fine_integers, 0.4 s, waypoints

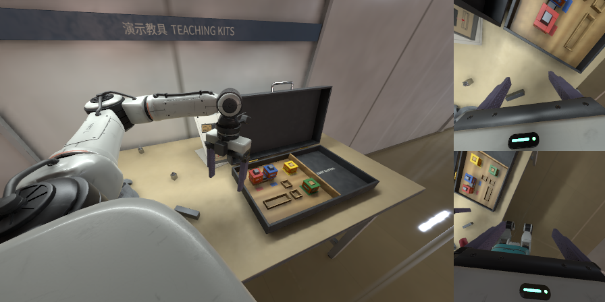R 426 -111 1235, 0 0 -100, 0 -100 0, 128. L 363 341 912, -9 -3 -100, 28 -96 0, 104. Base. Head 49 36. Camera 128 66 1291, 54 61 -58, 75 -66 0
42592,-11077,123456,-31391,-6,-1,12800,36252,34119,91212,30924,4447,-1394,10375,0,0,0,8517,6197

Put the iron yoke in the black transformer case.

42601,-11080,123442,-31400,-4,-17,12800,22998,39249,85951,29504,8444,-3258,10376,-1,-1,0,8513,6195
